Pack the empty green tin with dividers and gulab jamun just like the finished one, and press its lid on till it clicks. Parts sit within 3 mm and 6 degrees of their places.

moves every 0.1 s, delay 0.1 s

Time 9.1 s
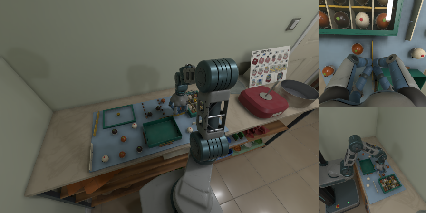C547 R530662390500600500456500410009t500485655i514500654m500514654r486500654e541555333

Rt500493503i509500504m500508504r491500504
Rt500496503i504500503m500504503r496500503
Rt500497502i503500502m500503502r497500502
Rt500503499i495500498m500495498r505500498
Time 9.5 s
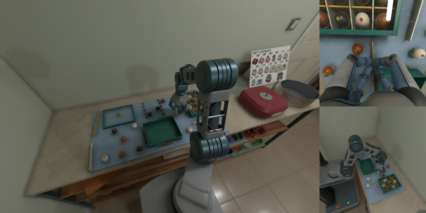C547 R530662390500600500456500410012t500484656i515500655m500515655r485500655e541555333

Rt500498501i503500502m500503502r497500502
hold
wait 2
R506502502
R512505504500499500500
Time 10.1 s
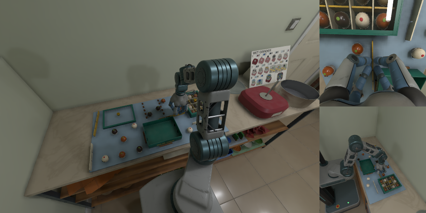C547 R530662390500600500456500410017t500482658i518500658m500518658r482500657e541555333

R510511504
R504514502
R500513500
R500508500
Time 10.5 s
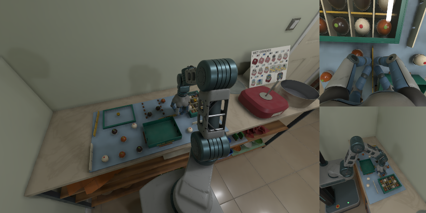C547 R533665392500600500457499410018t500481658i518500658m500518658r482500658e542557336

R500504499
hold
hold
hold
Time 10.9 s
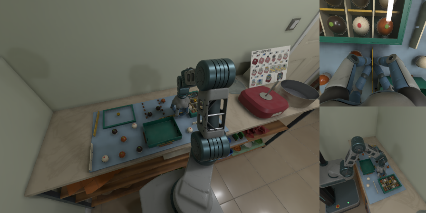C547 R533668391500600500457500410018t500481658i518500658m500518658r482500658e542557337

Rt500505500i495500500m500495500r505500500
hold
Rt500505500i494500500m500494500r506500500
Rt500506500i494500500m500494500r506500500
Rt500504498i494500497m500494497r506500497
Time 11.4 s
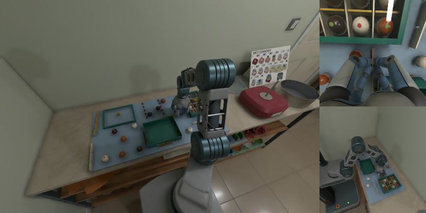C547 R533668391500600500457500410009t500486658i514500658m500514658r486500658e542557337

Rt500510494i483500490m500483490r516500490
Rt500517489i474500482m500474482r526500482
Rt500518488i472500480m500472480r528500480
R500496500i473500481r527500481
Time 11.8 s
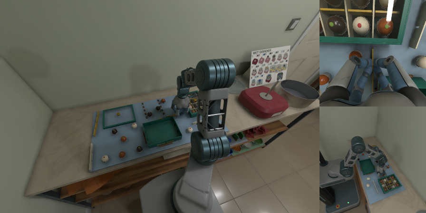C547 R533668391500600500457500410004t500488657i512500657m500512657r488500657e542557337

R500488500
R497477497r526500482
R492466490500501499500
R484465478501502498500
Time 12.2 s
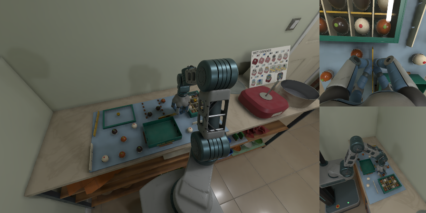C547 R533663391500600500457500410003t500489656i511500657m500511657r489500657e543556333

R475471466501502498500
R469483458500502498500
R468495457499502498500
R472503462499502498500
